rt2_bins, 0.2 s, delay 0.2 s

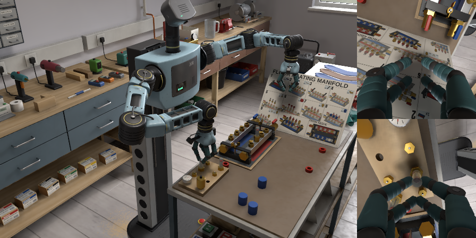R 341 -178 77, 0 0 -100, -97 26 0, 9, tips 19 -12 130, 19 13 131, -19 6 127, -19 -5 128. L 463 361 231, 1 0 -100, -97 -26 0, 15, tips 19 15 131, 19 -16 131, -19 -15 131, -19 16 131. Base. Camera 996 -1211 889, -54 71 -46, 80 60 -2

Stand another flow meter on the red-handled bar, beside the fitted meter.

0 130 135 155 128 128 142 255 128 127 128 128 130 130 128 130 130 128 126 129 128 128 128 128 128 128 222 128 128 128 128 128 128 128 128 128 128 128 128 128 128 128
